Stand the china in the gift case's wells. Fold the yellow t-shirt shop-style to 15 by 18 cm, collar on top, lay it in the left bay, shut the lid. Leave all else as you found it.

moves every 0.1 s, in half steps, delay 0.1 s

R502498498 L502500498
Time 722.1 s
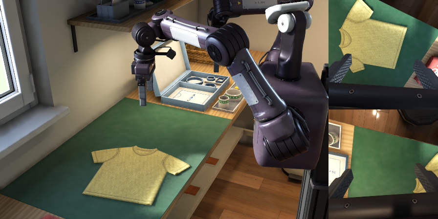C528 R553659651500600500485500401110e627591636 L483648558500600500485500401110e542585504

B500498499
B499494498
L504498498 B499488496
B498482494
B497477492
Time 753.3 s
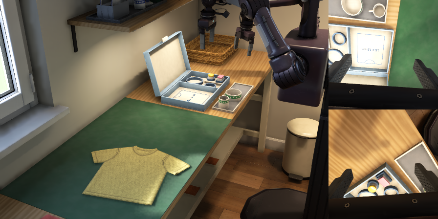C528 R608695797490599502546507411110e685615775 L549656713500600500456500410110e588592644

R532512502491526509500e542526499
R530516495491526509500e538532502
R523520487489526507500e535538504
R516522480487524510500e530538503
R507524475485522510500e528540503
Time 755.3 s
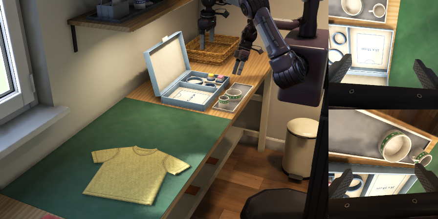C528 R591710749468588465505465407110e687656785 L549656713500600500456500410110e588593644

R486490443504494498500e453486511
R488492451508494497500e453482507 Le496502504
R493492456509494495500e452474505
R496492462509496495500e456472503
R499494470512498497500e462472500
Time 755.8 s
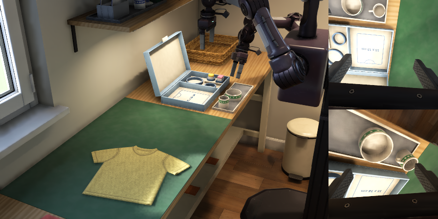C528 R587708736474591469510471405110e674651787 L549656713500600500456500410110e588593644

R503496475514498496500e466470500
R504496481514498496500e468468498
R505496487514498496500e471464495
R505498493514500496500e477462495
R506498497514502496500e481462494
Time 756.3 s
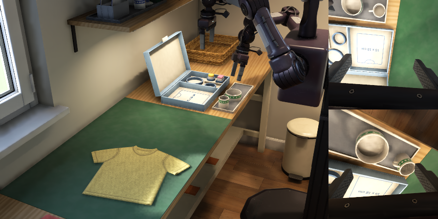C528 R588707731477595480511482402110e665642786 L549656713500600500456500410110e588593645

R508496499514502498500
R508496503512502499500e489472493
R507498505510502499500e489470489
R505496506510502499500
R504496504510502499500e489478493
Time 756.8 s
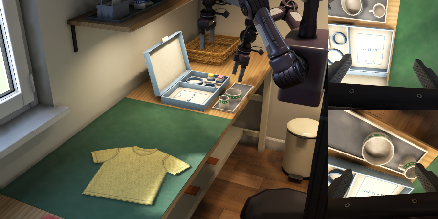C528 R590707733479597492508494401110e661633784 L549656713500600500456500410110e588593645

R504498504508502499500
R504498504506502499500e493484493
R504498502504502500500e495488494
R504498500504500500500e496492496
R502498500502500500500
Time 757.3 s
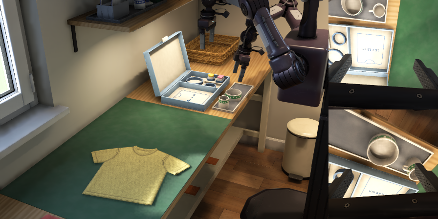C528 R590706734479598498506499400110e660628783 L549656713500600500456500410110e588593645

hold
hold
hold
R500504496
R498514496
R496526496
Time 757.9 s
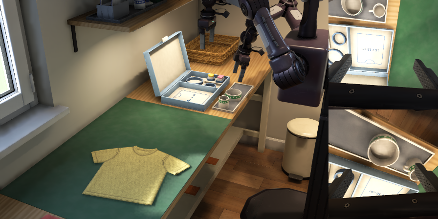C528 R590707734479598498506500400110e660628783 L549656713500600500456500410110e588593645

R494534497500500500496
R491546495
R489554495
R492554497
R492548497e480514500
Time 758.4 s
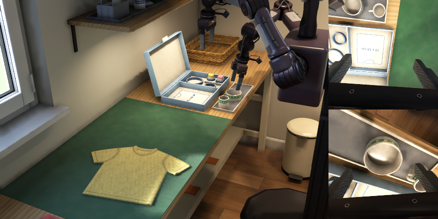C528 R588720734480598498507500400109e654632783 L549656713500600500456500410110e588593645

R496544496
R498538496500500500496
R498532498
R500524498
R500516496
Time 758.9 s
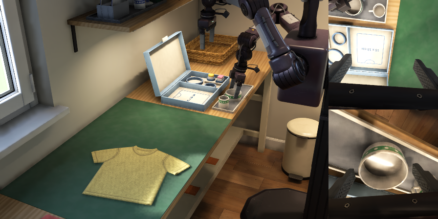C528 R587731734480598498506500400102e650637783 L549656713500600500456500410110e588593645

R500510498
hold
hold
hold
R502498496502500500496
hold
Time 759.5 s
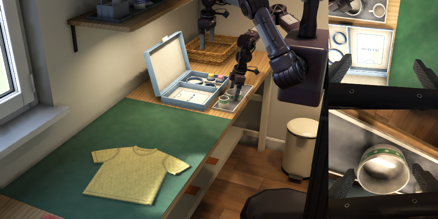C528 R586733734480598498506500400102e649638783 L549656713500600500456500410110e588593645

R500498498
hold
R502498498500500500496
hold
R502498498500500500496
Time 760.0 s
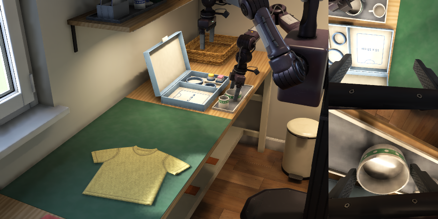C528 R586733734480598499506500400094e649638783 L549656713500600500456500410110e588593645

hold
R500498498500500502496
hold
R502500498500500500496
hold
